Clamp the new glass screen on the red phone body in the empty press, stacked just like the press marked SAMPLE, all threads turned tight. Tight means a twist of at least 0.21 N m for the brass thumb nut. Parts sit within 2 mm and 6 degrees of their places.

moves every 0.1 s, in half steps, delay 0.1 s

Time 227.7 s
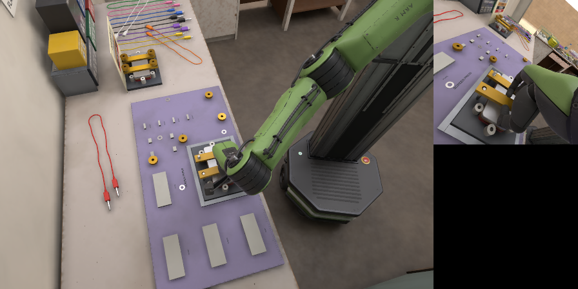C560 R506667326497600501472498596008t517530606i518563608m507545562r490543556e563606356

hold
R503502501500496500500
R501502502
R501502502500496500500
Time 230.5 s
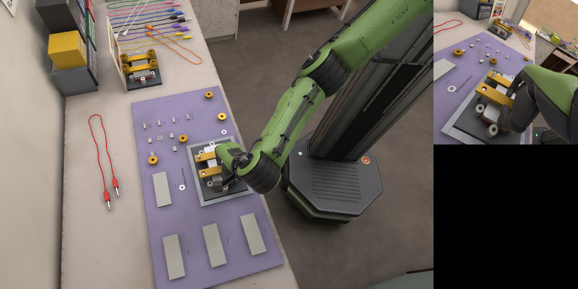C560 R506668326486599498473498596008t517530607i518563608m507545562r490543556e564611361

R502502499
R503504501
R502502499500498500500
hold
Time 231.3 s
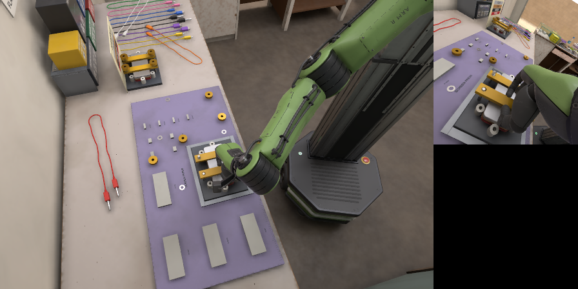C560 R506669326486599498474498596008t516530606i518563608m507545562r490543556e564611360

R500510500
R500514500497500499500
R500514500
hold
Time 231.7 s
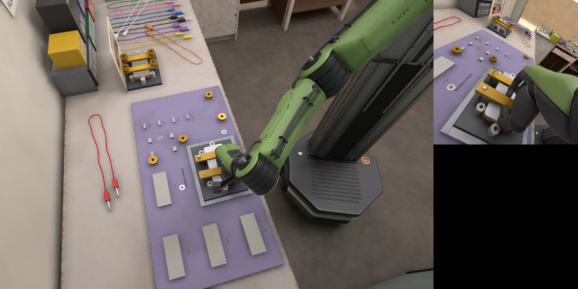C560 R506671326486599498474499596009t517530607i518563608m507545562r490543556e565611360

R500502500
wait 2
R500502500t500502499i501496499
Rt499500500i500499500
Rt500498500i500501500
Rt500497500i500503500
Rt500496500i500504500
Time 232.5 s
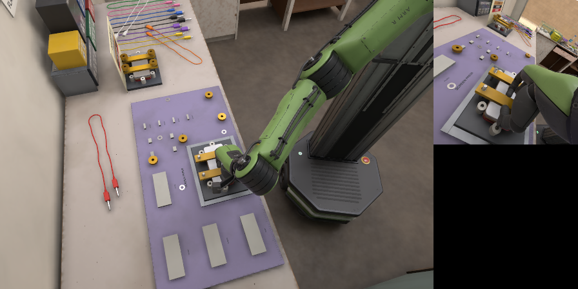C560 R506672326486599497474499596009t517529607i518563608m507545562r490543556e565611360

Rt499496500i499504500
Rt500496500i499504500
Rt500497500i499503500
Ri500503500
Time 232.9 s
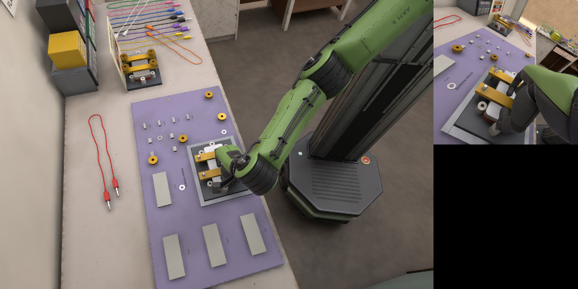C560 R506672326486599497474499596016t517525606i517567608m507545562r490543556e565611360

Rt500498501
hold
Rt500500501i500499500m500499512r500497510
Rt500503499i500496499m500499510r500497509
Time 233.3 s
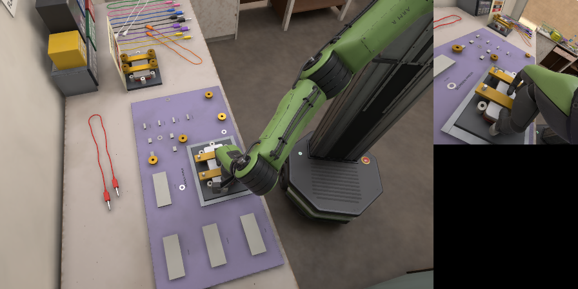C560 R506672326486599497474499596019t517523606i517570608m507545563r490543556e565611360

Rt500506499i501494498m500500505r500499504
R500496500t500501500i500501500m500500502r500500502
R501486502501502502500i500503501m500500503r500500502
R501474502503502501500t500498501i499503501
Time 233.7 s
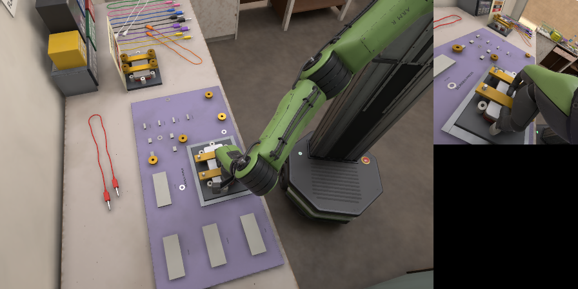C560 R506671326486599497474499596013t517527606i518567607m507543572r490541564e565611360

R500464500503502501500
R502470499
hold
hold
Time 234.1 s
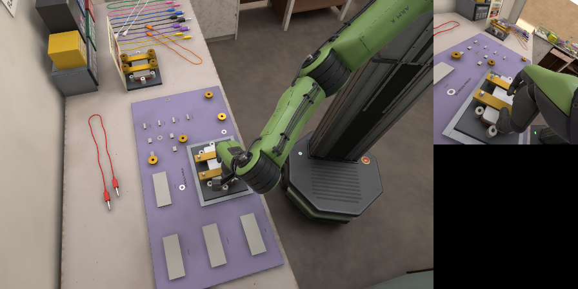C560 R506666326486599499475498597016t517525607i517568607m507544574r490541566e564610360

R498500501
hold
hold
B494500497
B483500489
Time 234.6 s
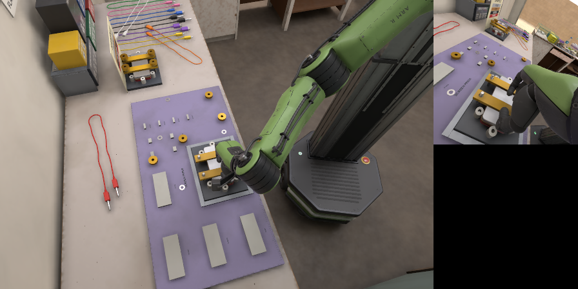C560 R506666326486599499475498597016t517525607i517568607m507544574r490541566e564610360

B468501479
B456501470
R501496512 B445502464
B439502461
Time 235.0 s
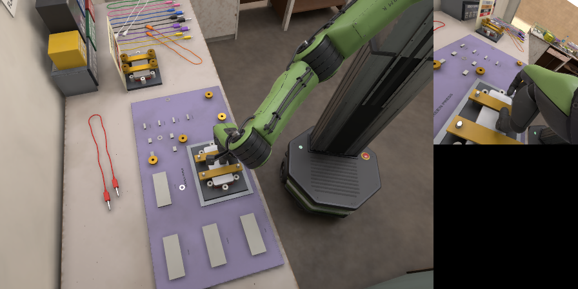C560 R503666346486599500480497598016t517525607i517568607m507544574r490541566e563610377

R501500502500502500500 B436502459
B438502460
B443502462
B451502468
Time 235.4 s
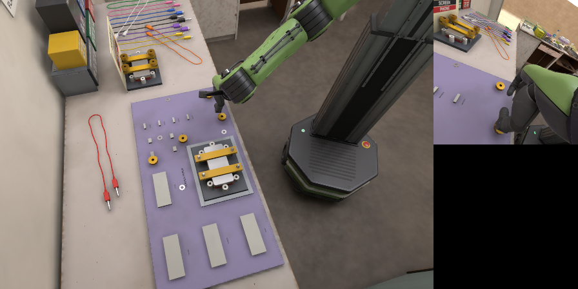C560 R502666391486599502492497600016t517525607i517568607m507544574r490541566e565610414

B463501477
R500500493 B477501486
R500500490
hold
